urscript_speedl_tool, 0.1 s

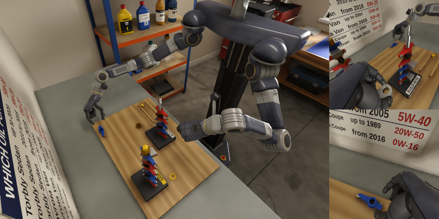R -354 733 628, 29 88 -37, -79 0 -61, 24, tips 15 19 124, 15 74 125, 6 43 74, -10 40 66, -22 40 59. L 98 607 465, -7 88 46, 99 0 14, 11, tips 15 -29 124, 16 -66 125, 7 -45 63, -10 -42 56, -22 -41 51. Base. Camera 808, 1 72 70, 100 -1 0

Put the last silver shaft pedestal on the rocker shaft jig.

speedl(in_tool([0.000, 0.000, 0.000, 0.00, 0.00, 0.00]), a=5) # right
rq_move(190) # right
set_thumb([0.000, 0.000, 0.000]) # right
set_index([0.000, 0.000, 0.000]) # right
set_middle([0.000, 0.000, 0.000]) # right
set_ring([0.000, 0.000, 0.000]) # right
set_little([0.000, 0.000, 0.000]) # right
speedl(in_tool([0.119, -0.059, -0.065, 0.34, 0.00, -0.63]), a=5) # left
rq_move(255) # left
set_thumb([0.000, 0.000, 0.000]) # left
set_index([0.000, 0.000, 0.000]) # left
set_middle([0.000, 0.000, 0.000]) # left
set_ring([0.000, 0.000, 0.000]) # left
set_little([0.000, 0.000, 0.000]) # left
set_base([0.000, 0.000, 0.00])
